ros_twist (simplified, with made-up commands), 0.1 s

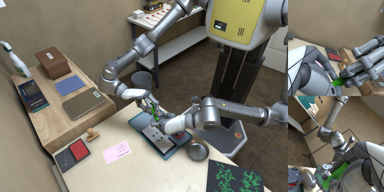R 615 -12 181, -6 61 -79, -61 61 51, 11, tips 18 47 131, 26 74 137, 7 73 136, -11 43 71. L 608 7 156, 0 -91 -42, -100 0 0, 4, tips 17 -37 122, 19 -66 123, 7 -48 68, -11 -46 60. Base. Camera 919 392 777, -40 -59 -70, -77 63 -8

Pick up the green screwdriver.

right_twist: {linear: {x: 0.000, y: 0.000, z: 0.000}, angular: {x: 0.00, y: 0.00, z: 0.00}}
right_gripper: {position: 0.000}
right_thumb: {thumb_x: 0.017, thumb_y: 0.081, thumb_z: -0.066}
right_index: {index_x: -0.005, index_y: -0.039, index_z: -0.009}
right_middle: {middle_x: 0.000, middle_y: -0.037, middle_z: -0.008}
right_ring: {ring_x: 0.000, ring_y: 0.000, ring_z: 0.000}
left_twist: {linear: {x: 0.000, y: 0.000, z: 0.000}, angular: {x: 0.00, y: 0.00, z: 0.00}}
left_gripper: {position: 0.000}
left_thumb: {thumb_x: 0.000, thumb_y: 0.000, thumb_z: 0.000}
left_index: {index_x: 0.000, index_y: 0.000, index_z: 0.000}
left_middle: {middle_x: 0.000, middle_y: 0.000, middle_z: 0.000}
left_ring: {ring_x: 0.000, ring_y: 0.000, ring_z: 0.000}
cmd_vel: {linear: {x: 0.000, y: 0.000}, angular: {z: 0.00}}
